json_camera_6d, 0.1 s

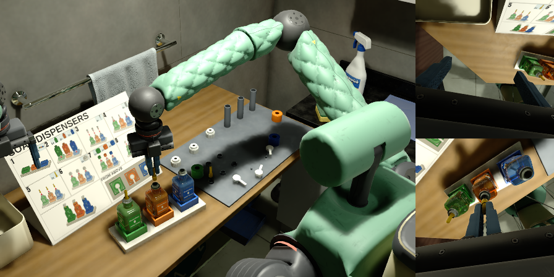R -148 84 1162, 1 81 59, 93 -22 29, 7. L -452 79 977, 1 81 59, 80 -36 49, 110. Camera 1776, -1 -81 -59
{"right": {"position": [-0.148, 0.084, 1.162], "rotation": [-0.361, -0.551, 0.753, 0.933, -0.219, 0.286], "gripper": 0.007}, "left": {"position": [-0.452, 0.079, 0.977], "rotation": [-0.606, -0.466, 0.645, 0.795, -0.363, 0.485], "gripper": 0.110}}

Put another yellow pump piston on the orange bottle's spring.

{"right": {"position": [-0.148, 0.088, 1.166], "rotation": [-0.360, -0.551, 0.753, 0.933, -0.219, 0.286], "gripper": 0.004}, "left": {"position": [-0.451, 0.079, 0.977], "rotation": [-0.606, -0.466, 0.644, 0.795, -0.362, 0.486], "gripper": 0.110}}
